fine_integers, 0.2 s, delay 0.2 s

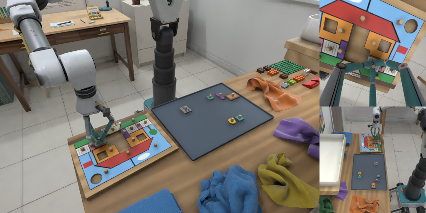R 407 -539 763, -1 -2 -100, -14 -99 2, 6, tips 0 -8 198, 9 6 199, -9 5 199. Base. Camera 912 -582 1288, -66 39 -64, 52 86 -1
40687,-53944,76278,31134,-2163,-69,631,0,-757,19840,915,591,19900,-879,517,19901,0,0,0

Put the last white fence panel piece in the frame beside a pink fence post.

40617,-53879,75342,31016,-2039,-117,478,0,385,19397,-1057,-357,19098,1075,-434,19049,2,10,0
